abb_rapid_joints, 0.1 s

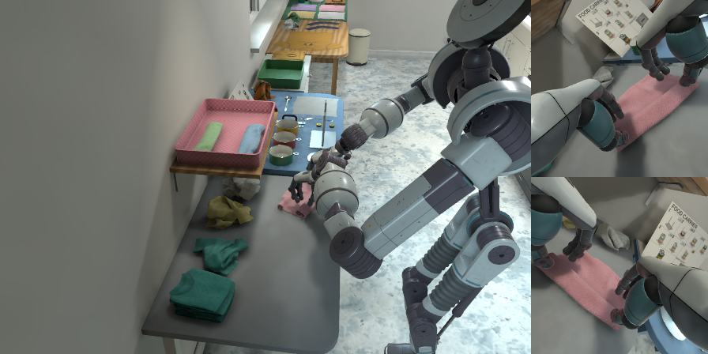R joints 11 64 -33 127 10 -65 72, 478 -337 803, 2 -1 -100, 97 -22 2, 33, tips 21 31 153, 30 84 154, 6 84 154. L joints 58 19 -81 106 16 -70 54, 533 -184 802, 2 0 -100, -84 54 -2, 29, tips 21 -33 153, 30 -81 155, 6 -82 154. Torso joints 535. Base. Camera 456 1285 1892, 13 -82 -56, -99 -15 -1
T_ROB_R: MoveAbsJ [11.1,64.1,-33.2,127.3,10.1,-65.3,72.3], vmax, fine, tool0;
T_ROB_R: g_MoveTo 32.7;
T_ROB_R: Set_thumb [21.5,30.8,152.9];
T_ROB_R: Set_index [29.9,83.9,154.2];
T_ROB_R: Set_middle [5.6,84.0,154.3];
T_ROB_L: MoveAbsJ [58.3,18.6,-81.5,106.0,15.7,-70.5,53.8], vmax, fine, tool0;
T_ROB_L: g_MoveTo 28.7;
T_ROB_L: Set_thumb [21.5,-32.9,152.8];
T_ROB_L: Set_index [29.5,-81.4,154.6];
T_ROB_L: Set_middle [5.9,-82.5,154.2];
Set_torso [534.8];
Set_base [0.0,0.0,0.0];

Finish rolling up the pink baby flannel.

T_ROB_R: MoveAbsJ [9.4,64.2,-33.1,128.7,6.5,-65.8,73.9], vmax, fine, tool0;
T_ROB_R: g_MoveTo 26.2;
T_ROB_R: Set_thumb [21.5,34.1,152.9];
T_ROB_R: Set_index [29.9,81.2,154.2];
T_ROB_R: Set_middle [5.6,81.4,154.2];
T_ROB_L: MoveAbsJ [57.7,19.2,-81.7,107.4,13.9,-70.6,54.5], vmax, fine, tool0;
T_ROB_L: g_MoveTo 25.5;
T_ROB_L: Set_thumb [21.5,-33.9,152.8];
T_ROB_L: Set_index [29.5,-80.4,154.6];
T_ROB_L: Set_middle [5.9,-80.5,154.2];
Set_base [0.1,0.0,0.0];
